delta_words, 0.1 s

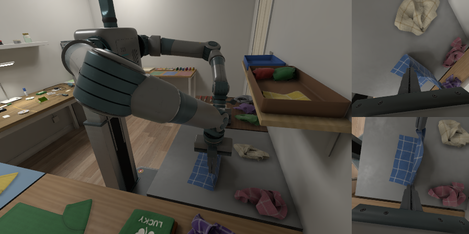R 119 510 506, 4 99 15, 96 0 -28, 2. L 181 509 711, -10 94 -33, 49 -24 -84, 2. Camera 1377, -2 46 89, 100 5 0

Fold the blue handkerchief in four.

R left 24 down 12 away 10 tipaway 0 open 1 L left 22 down 12 away 10 tipaway 0 close 1
